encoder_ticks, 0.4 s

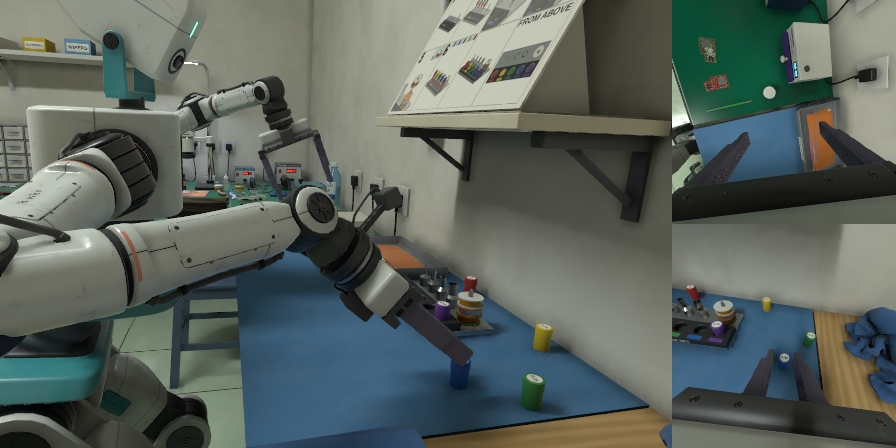R joints 115 109 -117 133 -130 54 44, 451 -454 59, 76 -11 -65, -14 -99 0, 35. L joints 121 56 -96 116 97 -87 -37, 465 222 169, 37 -5 -93, 92 -13 37, 128. Torso joints 209. Base. Camera 111 -880 326, 37 91 -21, 93 -37 4
3362,3288,721,3567,572,2664,2550,35,3424,2683,957,3373,3151,1064,1622,128,209,0,0,2048

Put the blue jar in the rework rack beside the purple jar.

3349,3262,685,3539,531,2626,2583,35,3424,2683,957,3373,3151,1063,1621,128,209,0,0,2048
